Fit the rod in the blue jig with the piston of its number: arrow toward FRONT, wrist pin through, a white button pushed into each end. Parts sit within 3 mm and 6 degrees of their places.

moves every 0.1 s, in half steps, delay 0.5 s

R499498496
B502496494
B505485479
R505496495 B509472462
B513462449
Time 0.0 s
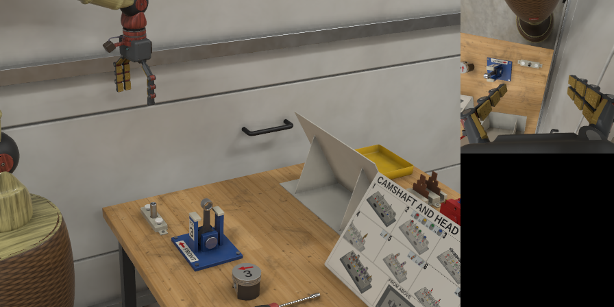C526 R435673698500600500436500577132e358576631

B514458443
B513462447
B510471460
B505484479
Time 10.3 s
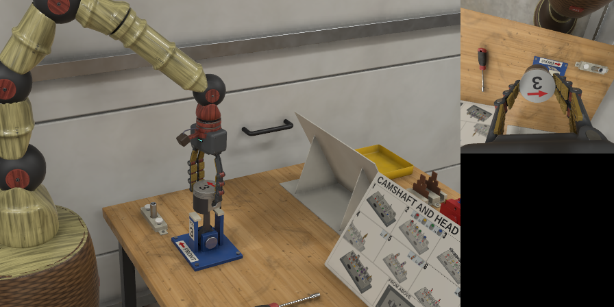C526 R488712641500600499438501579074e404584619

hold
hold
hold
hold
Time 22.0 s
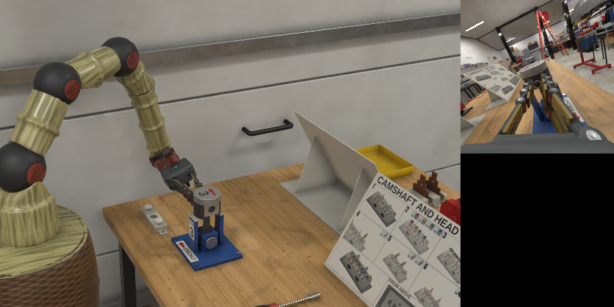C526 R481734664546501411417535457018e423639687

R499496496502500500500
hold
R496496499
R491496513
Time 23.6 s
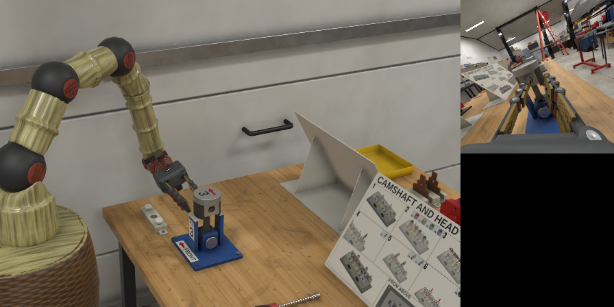C526 R476736662546501411417535457035e421639688

R480498528505500503500
R475500533517500508500
R472502528526500514500
R471500524531500517500
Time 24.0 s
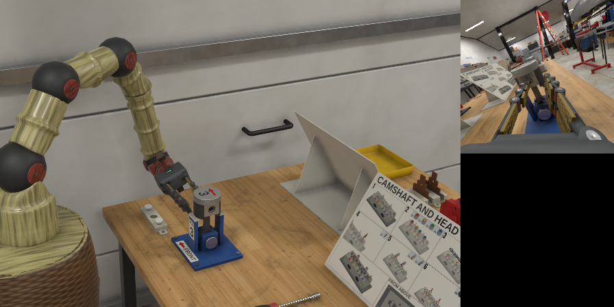C526 R476736662546501411417535457035e422639687

R470504522534500518500
R471504524534502518500
R471504526534502518500
R471502526533502516500
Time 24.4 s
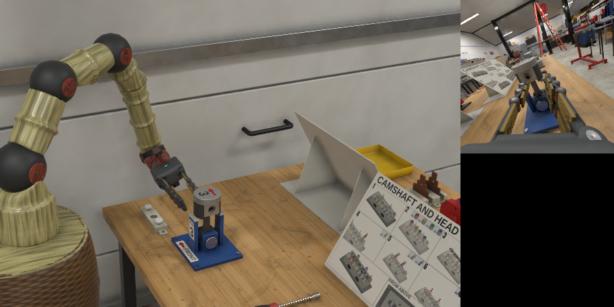C526 R472737669546513412415535460038e416634688

R471502526534500518500
R471504524534500518500
R473506523534502518500
R473508523534502518500
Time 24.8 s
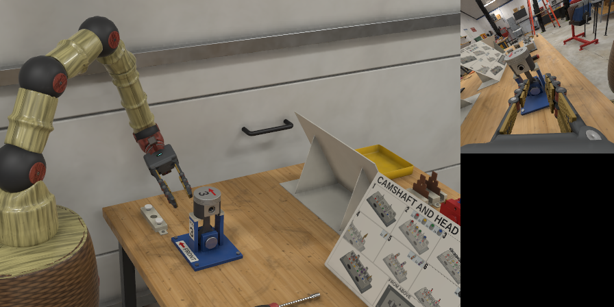C526 R465738675542543420410531470038e410621682

R473508525534500518500
R471508524534500518500
R471510524534502518500
R471512524534502518500
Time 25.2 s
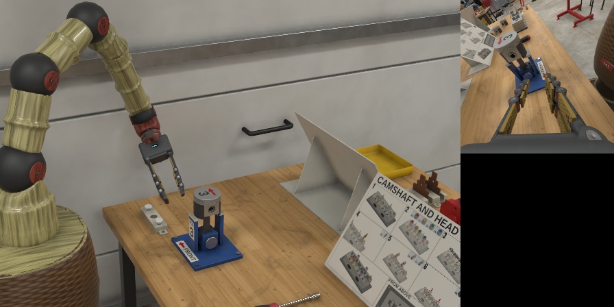C526 R459740680536563431407527476038e406611674

R471514526534500518500
R471514524534500518500
R471516524534500518500
R471518524534500518500
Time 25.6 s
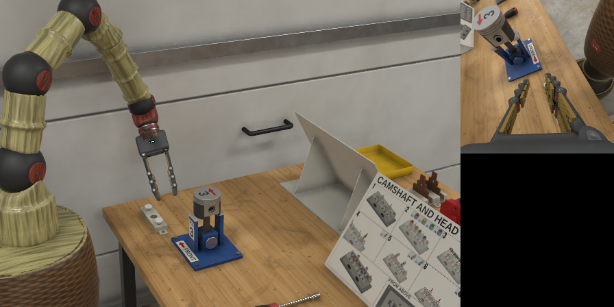C526 R453743687525584452403519482038e403603665

R471518524534500518500
R471516526532500519500
R474516521529500517500
R481512515521500511500
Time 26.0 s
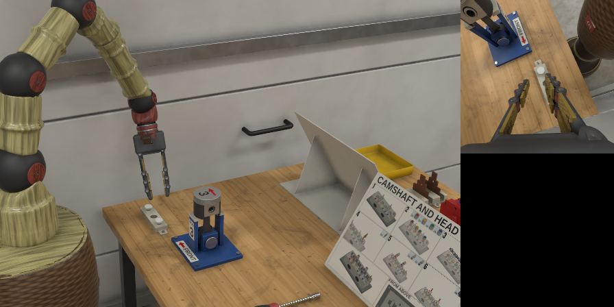C526 R446747694514596474402511486038e402598657

R487508507514500507500
R493502504507500504500
hold
hold
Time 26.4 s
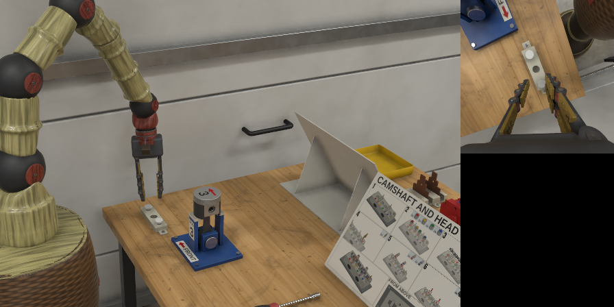C526 R442750699503600494401502487038e403596653

hold
hold
hold
R499498494
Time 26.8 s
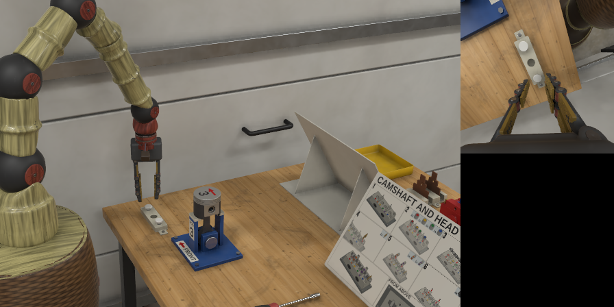C526 R440752700500600500401500487038e404597652

hold
R499496496
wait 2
R498516499
R498534500
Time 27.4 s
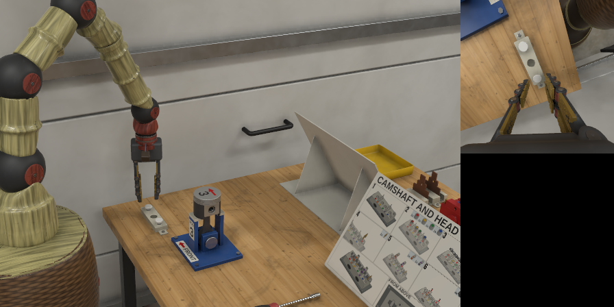C526 R440752700500600500401500487038e404597652

R500538500
R502526501501500498500
R499512496
hold
hold
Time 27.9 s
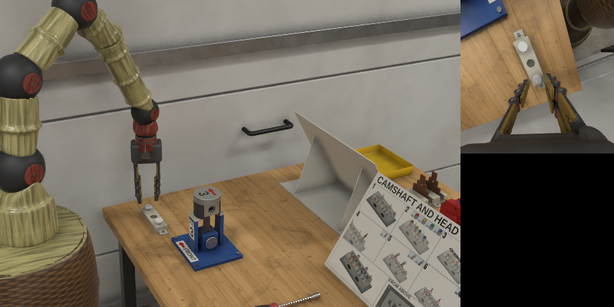C526 R440757700500600500401500487038e405599654

hold
R500498498
hold
R500498498
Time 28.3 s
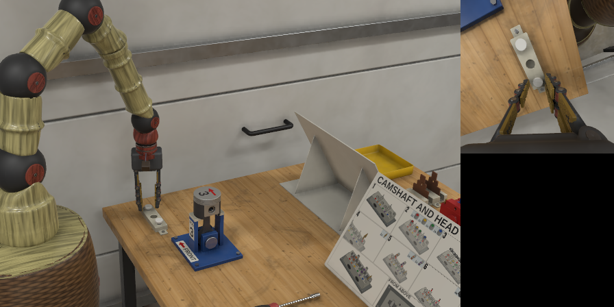C526 R440760700501600500401501487038e407601656

hold
hold
R500496498500500500475
hold
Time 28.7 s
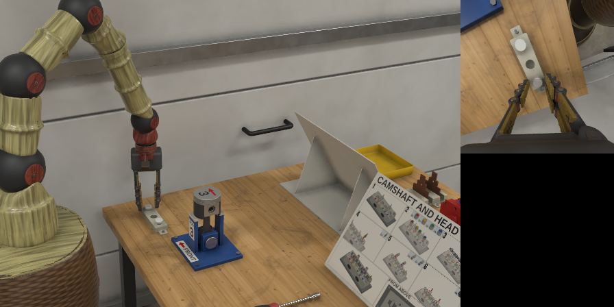C526 R440760700501600500401501487038e407601656

hold
R498498499
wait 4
R501486496
R501468496
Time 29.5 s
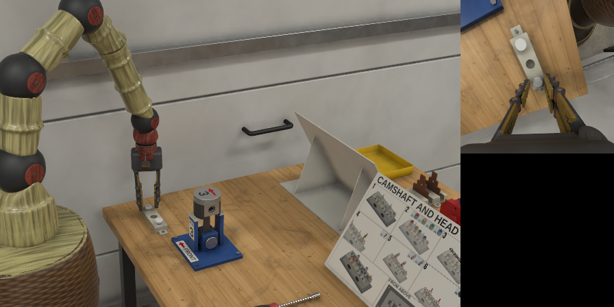C526 R440760701501600500401501487023e407601657

R506458492493500496500
R515462484481498490500
R522468480471500485500
R528470479466500482500
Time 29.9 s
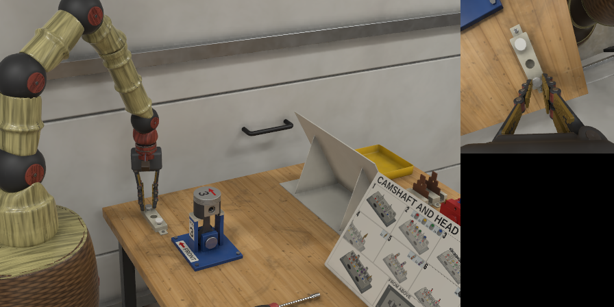C526 R440760701501600500401501487022e407601656

R528470479466500482500
R525470477466500482500
R525474477466500480500
R525476477466500480500
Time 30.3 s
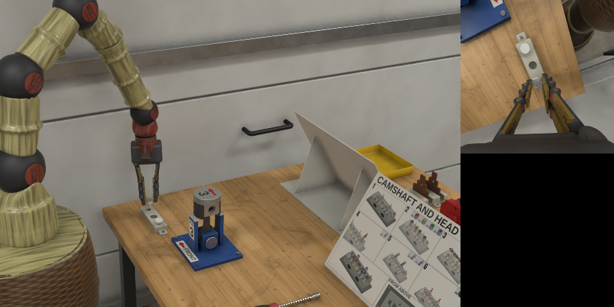C526 R442753698505599491401504486022e403598655

R523478478464500480500
R525478477466500482500
R529480474466500482500
R530482472466500482500
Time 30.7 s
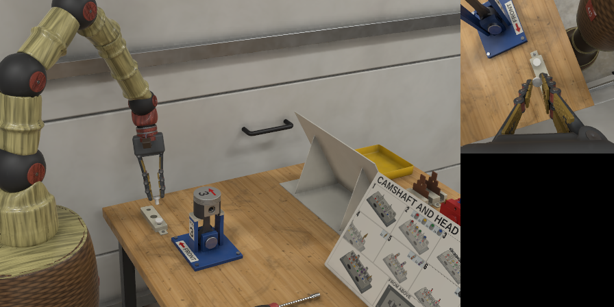C526 R448746693519592465402514484022e402600661

R532482473466500480500
R534482473466500480500
R533482469465500482500
R537484466465500482500
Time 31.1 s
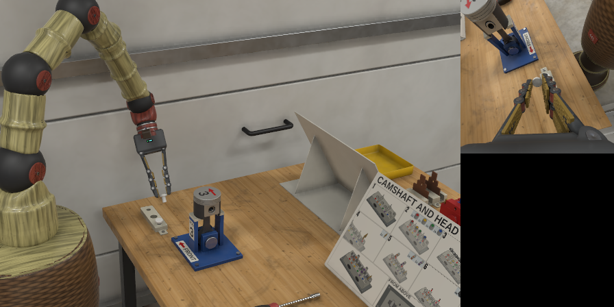C526 R454742689530577443405522480022e403606670

R539484465466500482500
R541486465466500482500
R539486467466498482500
R535488468466498482500
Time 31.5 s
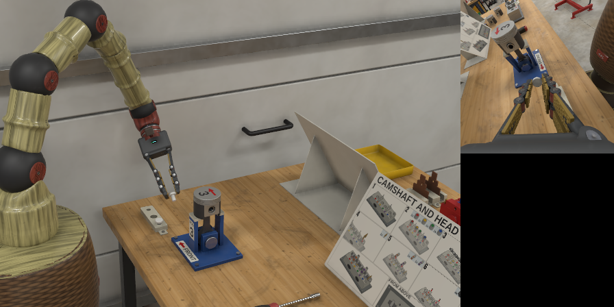C526 R461739683538556426408528473022e407615678

R532488471466498482500
R528490472469500483500
R523492478474500486500
R518492483481498490500
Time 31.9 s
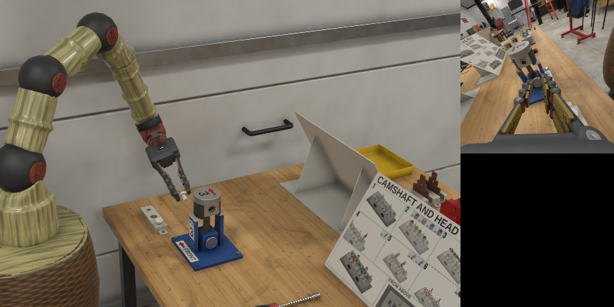C526 R469737677543534416411532467022e413626685

R510494489490498494500
R500496494495500497500
hold
hold
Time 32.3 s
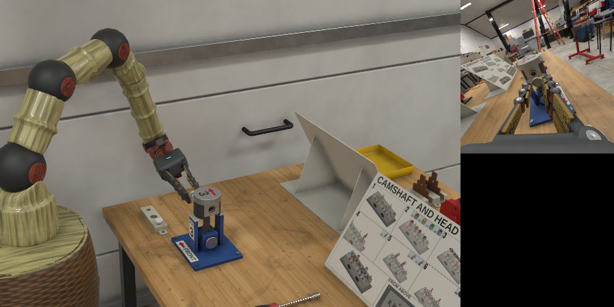C526 R476735672545509411415534460022e419637689

hold
R504498491
R505498486
R505498486
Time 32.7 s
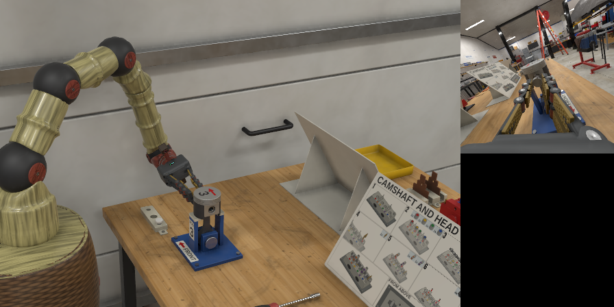C526 R478734670546500411416534457022e421640690

R503496489
R504496491
R502498491
R503498489
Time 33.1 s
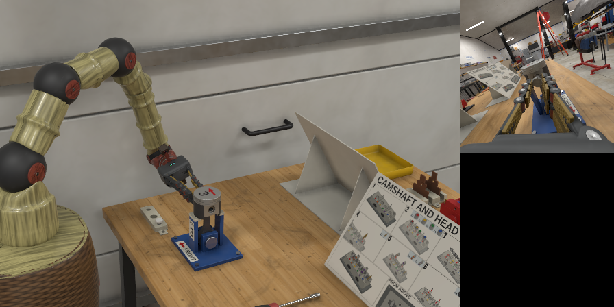C526 R479734669546500411416534457022e421640690

R505498486
R504498484
R504498484
R507498486
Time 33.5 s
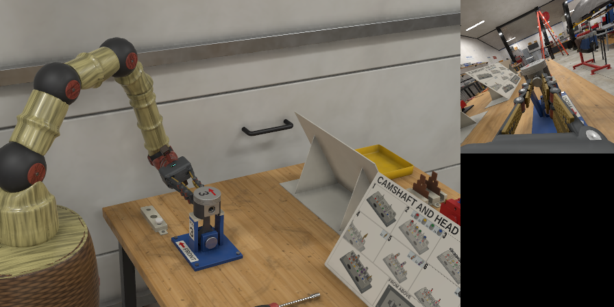C526 R479734667546500411416534457022e422640689

R505498486
R503498489
hold
hold
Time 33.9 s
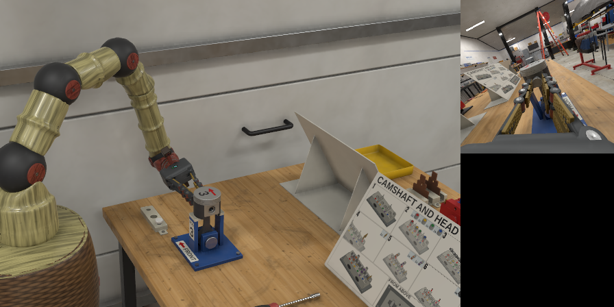C526 R481734665546500411416534457022e423639688

R501498496500500500515
hold
hold
hold
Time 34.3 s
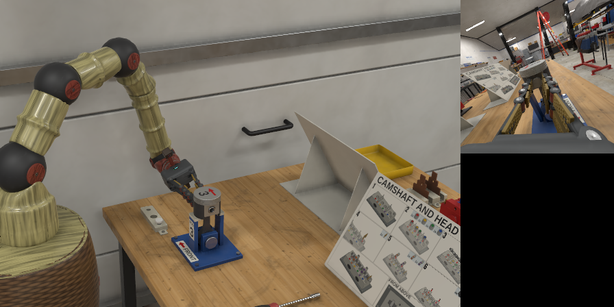C526 R481734664546500411416534457022e424639687

hold
hold
hold
hold
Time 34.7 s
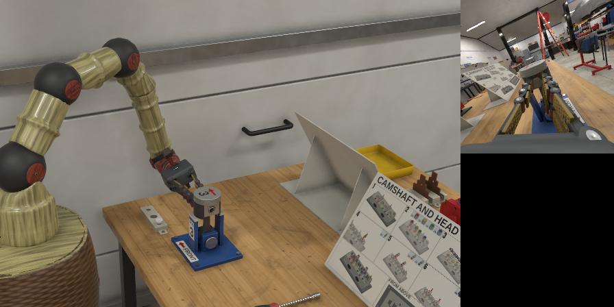C526 R481734664546500411416534457023e424640687

R492496502502500500500
R483498515506500499500
R479498522514500497500
R480500518525500492500
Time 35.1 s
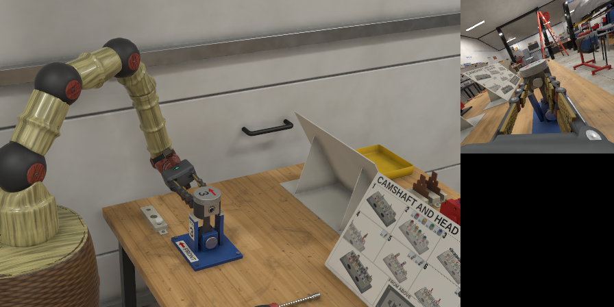C526 R482735664546500411416534457037e424639687

R480500509532502490500
R481502505536504489500
R481502505539506490500
R479502505537508491500
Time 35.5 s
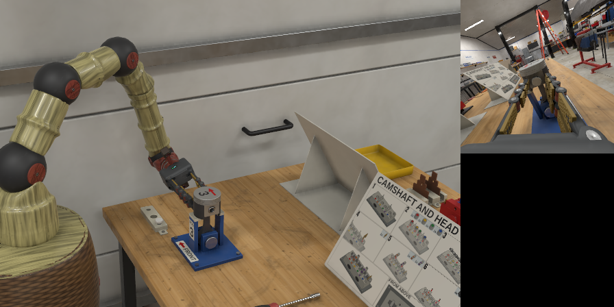C526 R478735667546505411417538459038e422638688

R479502505537508491500
R479502507537510491500
R479502505537512491500
R483502504535512491500
